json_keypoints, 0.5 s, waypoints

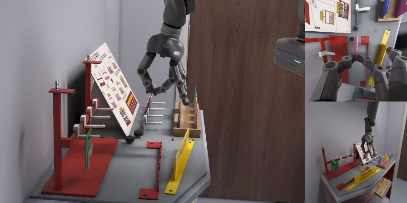R 519 -132 214, 21 -15 -97, -94 26 -24, 0, tips 0 -11 175, 30 94 176, 0 9 177, -30 108 170. Base. Camera 775 1271 564, -17 -95 -27, -99 17 4
{"arm": {"points": [494.5, -114.0, 330.4, 528.8, -135.0, 216.9, 510.1, -129.8, 212.0], "thumb": [0.0, -11.3, 175.2], "index": [30.3, 94.2, 175.9], "middle": [0.0, 9.2, 177.1], "ring": [-30.3, 107.8, 170.4]}, "base": [0.0, 0.0, 0.000]}

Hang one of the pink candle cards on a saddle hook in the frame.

{"arm": {"points": [595.4, 47.0, 288.7, 637.5, 24.2, 178.2, 619.2, 29.4, 172.0], "thumb": [0.0, -3.2, 171.6], "index": [30.3, 94.3, 175.8], "middle": [0.0, -3.4, 171.3], "ring": [-30.3, 108.0, 170.4]}}
